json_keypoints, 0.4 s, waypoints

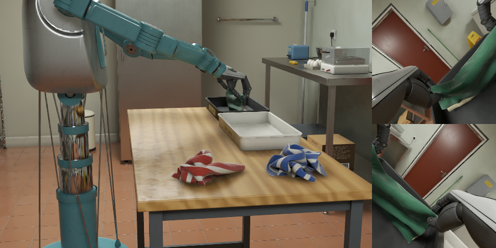R 681 -132 93, 28 0 -96, 96 7 28, 0, tips 16 43 122, 22 57 125, 4 55 124. L 680 106 95, 28 0 -96, -96 7 -28, 0, tips 16 -43 122, 20 -59 125, 4 -56 123. Base. Camera 198 -2192 437, 12 97 -21, 99 -13 -1
{"right": {"points": [647.9, -131.8, 208.8, 671.6, -132.3, 90.7, 690.8, -131.0, 96.2], "thumb": [16.4, 43.0, 122.4], "index": [22.0, 57.2, 125.2], "middle": [4.3, 54.9, 124.1]}, "left": {"points": [647.0, 105.7, 210.2, 670.8, 106.4, 92.1, 690.0, 105.0, 97.7], "thumb": [15.8, -43.4, 121.8], "index": [20.2, -58.7, 124.6], "middle": [3.9, -56.1, 123.3]}, "base": [0.0, 0.0, 0.000]}

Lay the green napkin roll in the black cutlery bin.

{"right": {"points": [627.8, -132.7, 190.1, 642.0, -132.9, 70.5, 661.9, -131.6, 74.6], "thumb": [17.2, 55.1, 117.4], "index": [20.7, 46.0, 121.0], "middle": [4.5, 52.0, 122.8]}, "left": {"points": [626.6, 105.6, 191.4, 641.1, 106.6, 71.8, 660.7, 105.1, 75.9], "thumb": [17.1, -52.9, 117.7], "index": [19.9, -48.4, 120.5], "middle": [4.1, -55.4, 123.3]}}
